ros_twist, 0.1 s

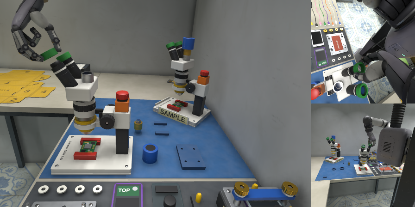R 279 -111 313, 41 -29 -86, -90 3 -44, 29, tips 13 19 105, 20 60 105, 5 61 105, -8 36 47. Base. Camera 163 -614 413, 61 68 -42, 76 -64 7

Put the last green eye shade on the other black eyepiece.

twist: {linear: {x: 0.013, y: -0.009, z: -0.026}, angular: {x: 0.00, y: 0.00, z: 0.00}}
gripper: {position: 0.013}
thumb: {thumb_x: 0.000, thumb_y: 0.000, thumb_z: 0.000}
index: {index_x: 0.000, index_y: 0.000, index_z: 0.000}
middle: {middle_x: 0.000, middle_y: 0.000, middle_z: 0.000}
ring: {ring_x: 0.000, ring_y: 0.000, ring_z: 0.000}
cmd_vel: {linear: {x: 0.000, y: 0.000}, angular: {z: 0.00}}
